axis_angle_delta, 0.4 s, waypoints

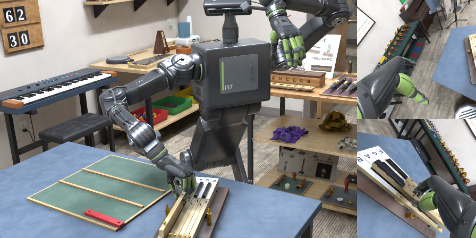R 506 -385 890, 10 -3 -99, 46 89 2, 8, tips 15 36 124, 22 60 126, 4 58 125, -10 40 66, -22 39 60. L 427 -4 1251, 0 0 -100, -100 0 0, 96, tips 15 12 123, 21 -106 124, 4 -106 125, -13 -107 122, -28 -104 102. Base. Camera 1712 -742 1556, -91 27 -32, 30 95 -5

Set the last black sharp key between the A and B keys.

right position: 0.0 0.0 -0.7; rotation: 0.85 0.53 -0.01 0.8; gripper: 0.0; thumb: -0.1 0.9 -0.4; index: 0.0 -0.4 -0.1; middle: 0.0 -0.7 -0.3; ring: 0.0 0.0 0.0; little: 0.0 0.0 0.0
left position: 0.0 0.0 0.0
base: 0.0 0.0 0.0
